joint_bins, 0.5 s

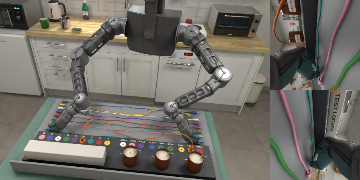R joints 57 35 -74 69 0 -67 25, 712 -373 25, 15 -81 -57, 98 19 0, 9, tips 15 29 125, 15 64 125, 6 43 74, -10 40 66. L joints 55 46 -81 95 5 -101 44, 552 393 26, -18 81 -56, -98 -22 0, 10, tips 15 -29 125, 15 -65 126, 7 -43 74, -10 -40 66. Torso joints 493. Base. Camera 1387 269 899, -78 -21 -59, -28 96 3

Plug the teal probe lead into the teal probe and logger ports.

125 138 126 137 128 146 123 0 129 140 125 130 116 125 128 128 125 128 128 125 127 132 126 132 124 137 126 0 128 116 124 130 140 124 128 128 125 128 128 125 128 128 128 128
